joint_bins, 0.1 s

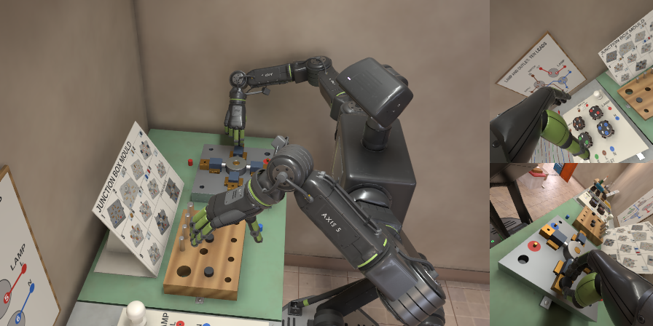R joints 91 76 -105 78 -49 79 82, 407 -427 95, 1 1 -100, -2 100 1, 19, tips 15 29 124, 24 63 125, 6 62 125, -10 42 60, -21 40 55. L joints 12 114 30 102 112 -89 24, 351 389 471, 0 0 -100, -100 0 0, 96, tips 15 12 123, 21 -106 124, 4 -106 125, -13 -107 122, -28 -104 102. Torso joints 422. Base. Camera 278 1019 1173, 6 -77 -63, -99 -10 3

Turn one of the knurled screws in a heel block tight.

128 128 128 128 128 128 128 11 128 128 128 128 129 128 128 128 128 128 128 128 128 128 128 128 128 128 128 128 128 128 255 128 128 128 128 128 128 128 128 128 128 128 128 128 128 128 128 128 128 128
